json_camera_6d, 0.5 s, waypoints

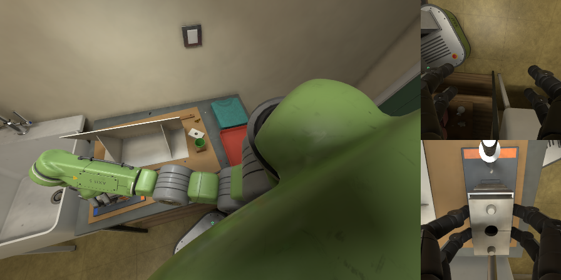R -397 206 614, 1 54 84, 32 80 -51, 49, tips 18 -32 146, 18 33 146, -18 33 146, -18 -32 146. L -395 604 419, 0 54 84, -95 27 -17, 101, tips 18 58 147, 18 -58 147, -18 -58 147, -18 59 147. Base. Camera 729, 0 -54 -84
{"right": {"position": [-0.397, 0.206, 0.614], "rotation": [0.948, -0.275, 0.161, 0.319, 0.796, -0.514], "gripper": 0.049, "thumb": [0.018, -0.032, 0.146], "index": [0.018, 0.033, 0.146], "middle": [-0.018, 0.033, 0.146], "ring": [-0.018, -0.032, 0.146]}, "left": {"position": [-0.395, 0.604, 0.419], "rotation": [0.315, 0.799, -0.512, -0.949, 0.265, -0.169], "gripper": 0.101, "thumb": [0.018, 0.058, 0.147], "index": [0.018, -0.058, 0.147], "middle": [-0.018, -0.058, 0.147], "ring": [-0.018, 0.059, 0.147]}, "base": [0.000, 0.000, 0.000]}

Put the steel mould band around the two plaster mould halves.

{"right": {"position": [-0.398, 0.209, 0.618], "rotation": [0.948, -0.274, 0.164, 0.319, 0.797, -0.512], "gripper": 0.035, "thumb": [0.018, -0.030, 0.146], "index": [0.018, 0.029, 0.146], "middle": [-0.018, 0.029, 0.146], "ring": [-0.018, -0.029, 0.146]}, "left": {"position": [-0.395, 0.604, 0.419], "rotation": [0.315, 0.799, -0.512, -0.949, 0.265, -0.170], "gripper": 0.101, "thumb": [0.018, 0.058, 0.147], "index": [0.018, -0.059, 0.147], "middle": [-0.018, -0.058, 0.147], "ring": [-0.018, 0.058, 0.147]}, "base": [0.000, 0.000, 0.000]}
